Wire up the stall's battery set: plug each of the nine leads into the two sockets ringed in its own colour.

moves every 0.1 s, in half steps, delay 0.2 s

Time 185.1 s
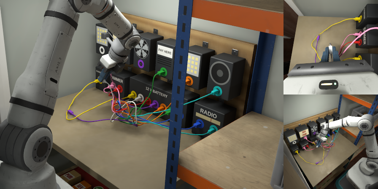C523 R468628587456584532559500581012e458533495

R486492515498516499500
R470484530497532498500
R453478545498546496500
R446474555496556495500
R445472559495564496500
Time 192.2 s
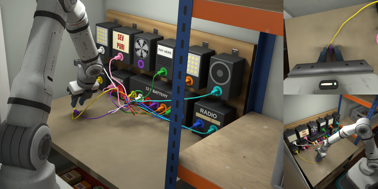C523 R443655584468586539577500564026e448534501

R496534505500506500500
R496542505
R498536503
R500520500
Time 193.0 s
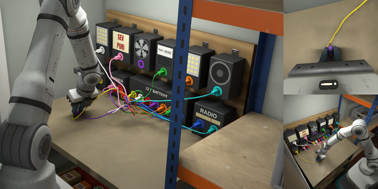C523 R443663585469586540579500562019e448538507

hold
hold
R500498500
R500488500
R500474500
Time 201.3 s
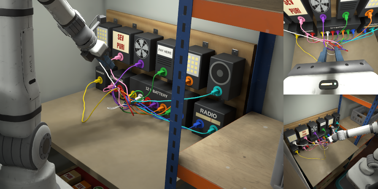C523 R478605561547574548572500430026e435517452

done
